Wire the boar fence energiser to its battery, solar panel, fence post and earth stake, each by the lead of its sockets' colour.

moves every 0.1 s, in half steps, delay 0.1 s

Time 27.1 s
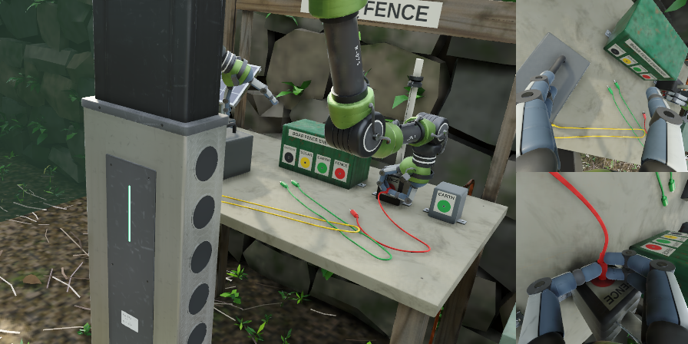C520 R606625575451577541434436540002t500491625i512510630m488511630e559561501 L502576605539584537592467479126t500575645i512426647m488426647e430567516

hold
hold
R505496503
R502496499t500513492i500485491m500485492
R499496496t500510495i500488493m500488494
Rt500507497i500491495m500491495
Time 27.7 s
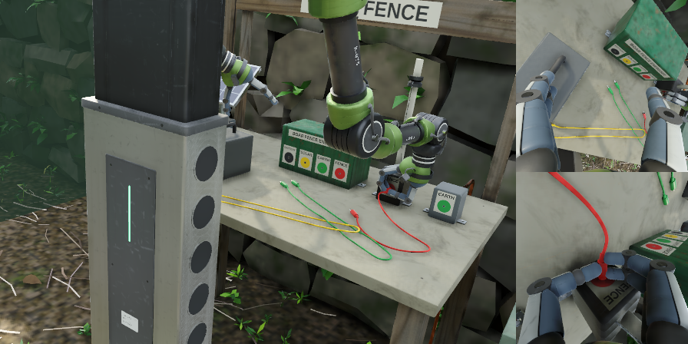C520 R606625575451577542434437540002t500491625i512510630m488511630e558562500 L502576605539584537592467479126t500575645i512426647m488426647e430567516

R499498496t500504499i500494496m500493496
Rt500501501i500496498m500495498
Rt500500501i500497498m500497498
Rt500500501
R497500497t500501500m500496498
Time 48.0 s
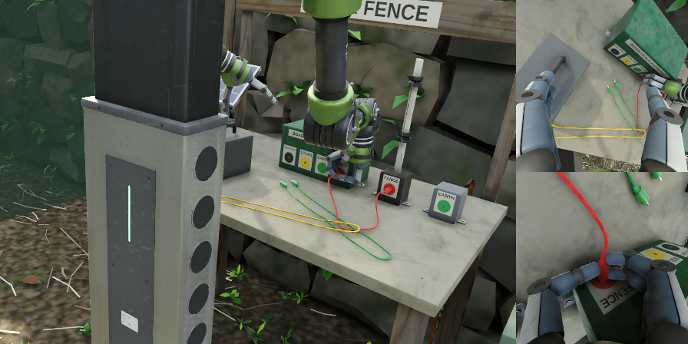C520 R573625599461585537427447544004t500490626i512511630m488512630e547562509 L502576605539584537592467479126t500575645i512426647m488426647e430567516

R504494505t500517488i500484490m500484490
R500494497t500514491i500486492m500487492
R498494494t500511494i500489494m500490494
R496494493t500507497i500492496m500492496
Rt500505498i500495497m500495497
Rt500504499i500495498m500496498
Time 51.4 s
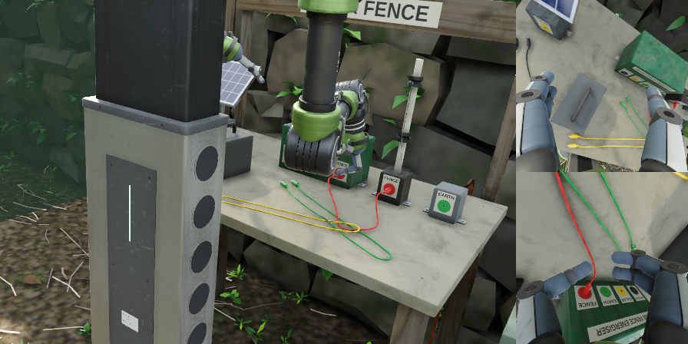C520 R562612573469593518405468504025t500478630i512520631m488520630e534568482 L490562623532582547594480471126t500575645i512426647m488426647e439569534

R461498509497464484500 L484508531507502505500
R458500519497464484500 L488510523
R457502530497466484500 L491510515
R456506538499466483500 L495510507
R458510550499466483500
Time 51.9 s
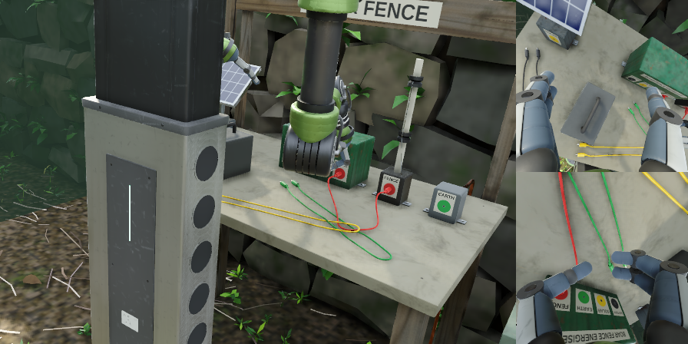C520 R555612576477597510404479481025t500478630i512520631m488520630e534568484 L487564629530582549594483470126t500575645i512426647m488426647e439569537

R457514558500468484500 L499504498
R458520565499468486500
R460526571500470487500
R465532568498476488500
R471536560499484493500
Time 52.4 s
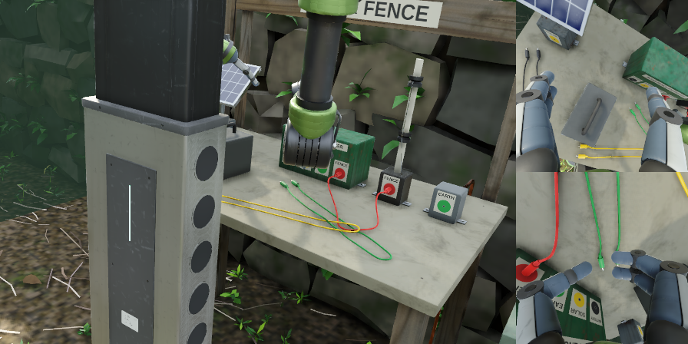C520 R547615587485599505409488461025t500478630i512520631m488520630e533567492 L487565629530582549594483470126t500575645i512426647m488426647e439569536

R480536545
R489532527502496499500
R494524512
hold
hold
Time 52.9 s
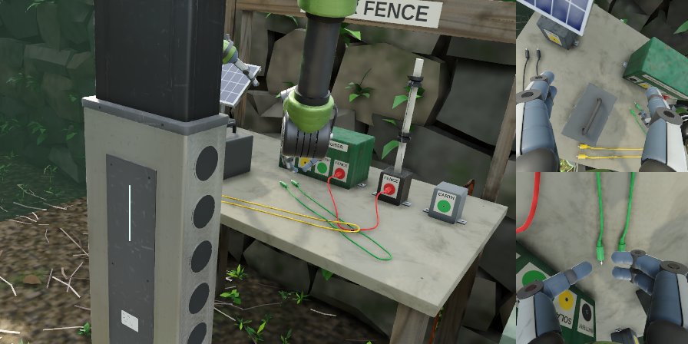C520 R543622596488599503411491455025t500478630i512520631m488520630e532566500 L487565629530582549594483470126t500575645i512426647m488426647e439569536

hold
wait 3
L499498496
hold
hold
hold
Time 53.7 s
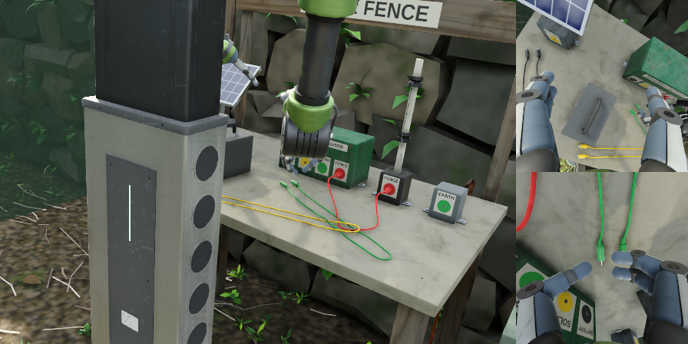C520 R543623596488599504411491455025t500478630i512520631m488520630e533566500 L487565629530582549594483470126t500575645i512426647m488426647e439569536

L500498497
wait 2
R500516500498500504500
R501532502495502509500
R503544500494504512500 L500498497
R503548500494504512500
R503546500
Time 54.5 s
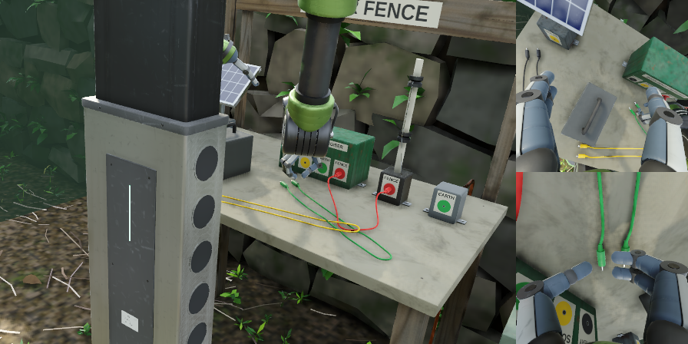C520 R543628596484599501411486456025t500478630i512520631m488520630e533565501 L487564629530582549594483470126t500575645i512426647m488426647e439569536

R502540499
R500532497
R500524497
hold
hold
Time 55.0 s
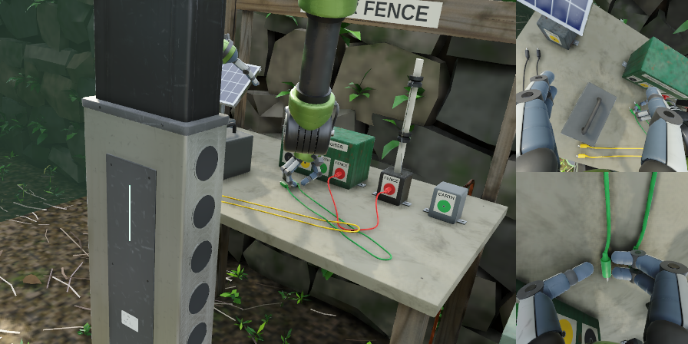C520 R544634597482598501411484457022t500481627i512520631m488520630e534564503 L487564629530582549594483470126t500575645i512426647m488426647e439569536

Rt500496503
Rt500495504
Rt500495505
Rt500494506
Rt500500504i500494500m500495501
Rt500501503
Rt500502502m500495500
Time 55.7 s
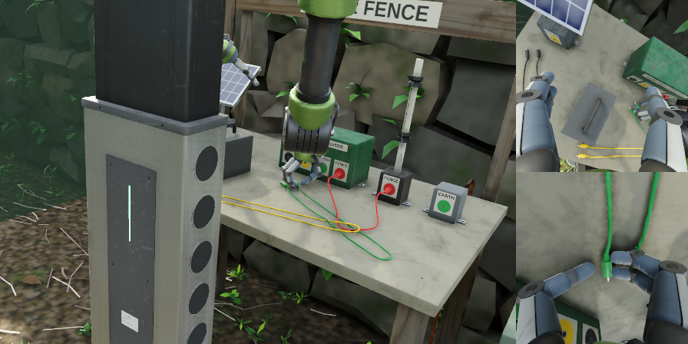C520 R544634597482598501411484457017t500483627i512517631m488517631e534565504 L487564629530582549594483470126t500575645i512426647m488426647e439569536

Rt500502502i500494499m500494499
Rt500502503i500494500m500494500
Rt500501503i500495500m500495500
Rt500497503i500500499m500500499
Rt500499501i500498498m500499498
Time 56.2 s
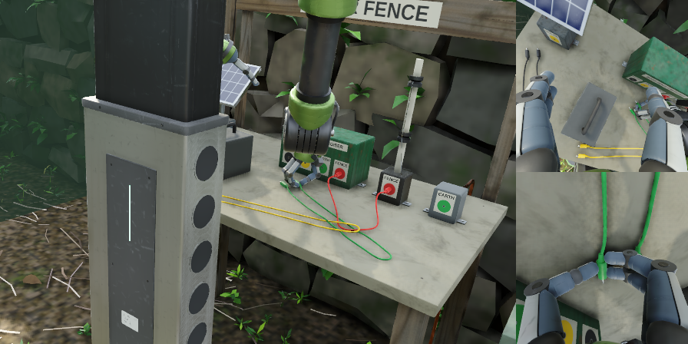C520 R544634597482598501411484457008t500487627i512512631m488512631e534565504 L487564629530582549594483470126t500575645i512426647m488426647e439569536

Rt500502499i500497497m500497497
Rt500503499i500495498m500495498
Ri500496498
Rt500502501m500496499
hold
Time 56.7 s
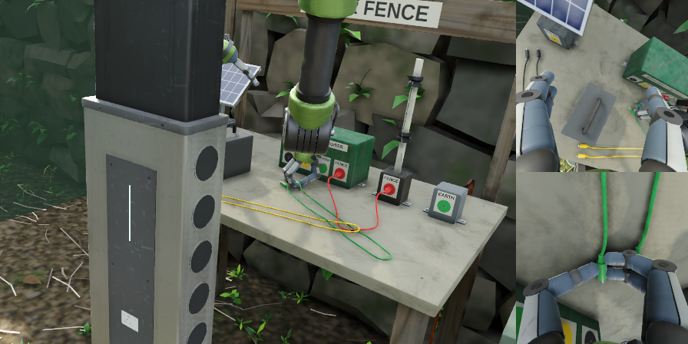C520 R544635597482598501411484457006t500488625i512511629m488511630e534565504 L487564629530582549594483470126t500575645i512426647m488426647e439569536

hold
R498500494t500505498i500494497m500494497
R498494494t500507497i500493497m500493496
R498484494501506502500i500492497m500492496
R501474494501514502500t500507497
R503466495501522502500t500508496
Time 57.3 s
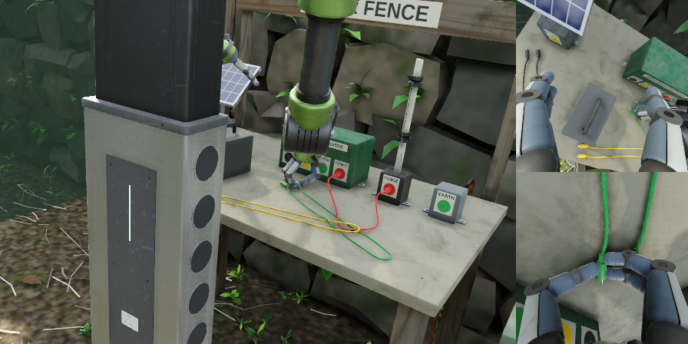C520 R544634597481598501411483458005t500488626i512510630m488511630e534565503 L487565629530582549594483470126t500575645i512426647m488426647e439569536

R505466493500526500500
R506468495500530500500i500492496m500492496
R506470495500532500500
R506472495501534502500
R508476494501536502500
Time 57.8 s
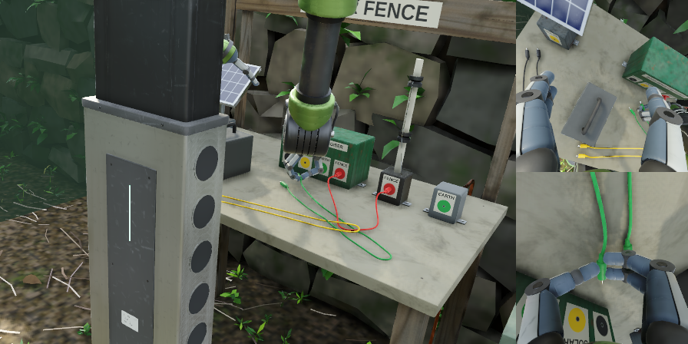C520 R545627596481598505404483476004t500488626i512510630m488511630e534565503 L487564629530582549594483470126t500575645i512426647m488426647e439569536

R511480494501538502500
R511482494500538503500
R510484497500538503500
R510484497498536501500
R512486498500536500500
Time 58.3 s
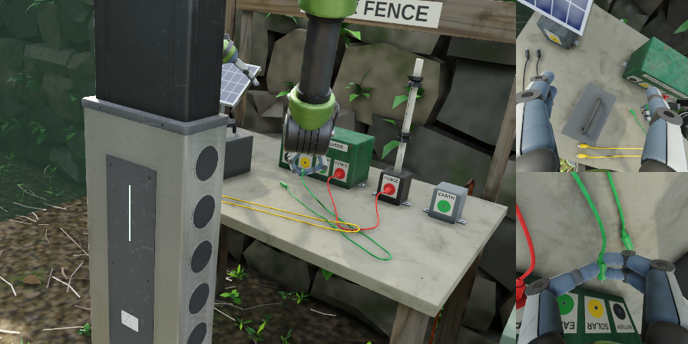C520 R547624595482598511402481502004t500488626i512510630m488511630e534564504 L487564629530582549594483470126t500575645i512426647m488426647e439569536

R512488498500536500500
R512492498501536502500
R513494500501536502500
R514496501501536502500
R515498503500534500500
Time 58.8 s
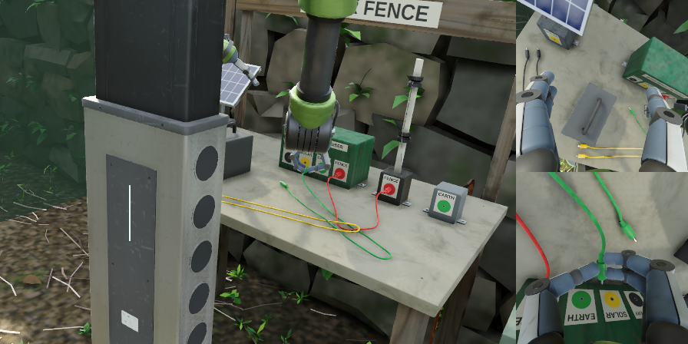C520 R549622596484598515405481526004t500488626i512510630m488511630e534564506 L487564629530582549594483470126t500575645i512426647m488426647e439569536

R516502507498532501500
R517506512500528500500
R516508513500522500500
R514510514
R511510514
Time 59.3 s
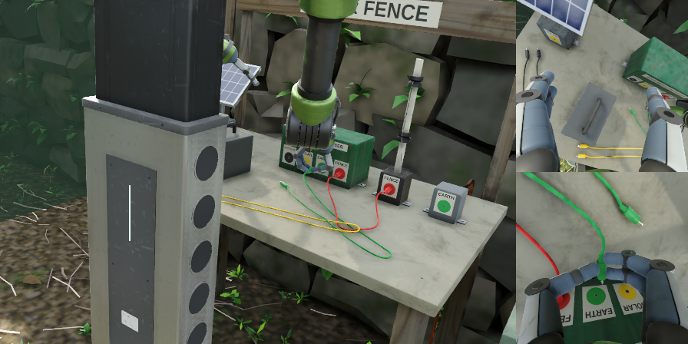C520 R552623598487598518412481544004t500488626i512510630m488511630e535563509 L487564629530582549594483470126t500575645i512426647m488426647e439569536

R509510511
R505506506501502502500
hold
hold
hold
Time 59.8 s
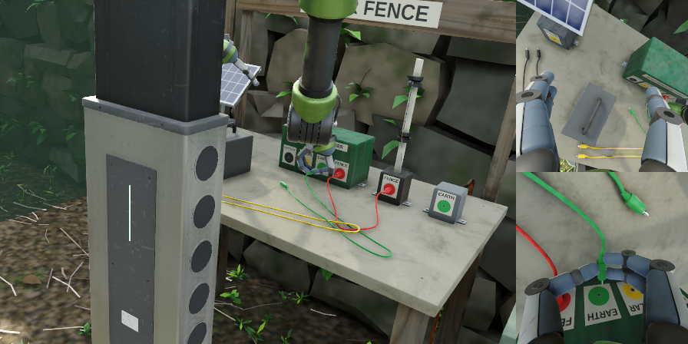C520 R554625600487597518414480546004t500488626i512510630m488511630e536561512 L487564629530582549594483470126t500575645i512426647m488426647e439569536

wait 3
R508500506500504500500
R514500514498508501500
R519500520498510501500
R519500520498510501500
R517498517
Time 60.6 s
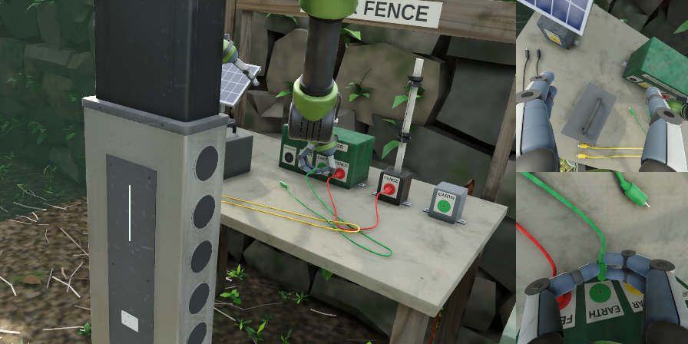C520 R556625602487597518416480550004t500488626i512510630m488511630e537559516 L487564629530582549594483470126t500575645i512426647m488426647e439569536

R512498511
R510498510
R509498511
R510498512
R510498512
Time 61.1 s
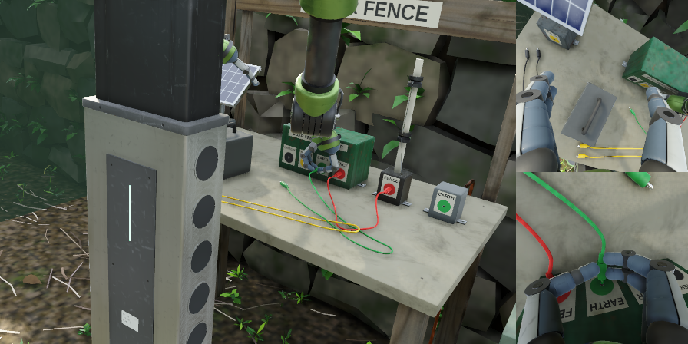C520 R558625606488598518417480552004t500488626i512510630m488511630e538558519 L487564629530582549594483470126t500575645i512426647m488426647e439569536

R509498508
hold
hold
hold
hold
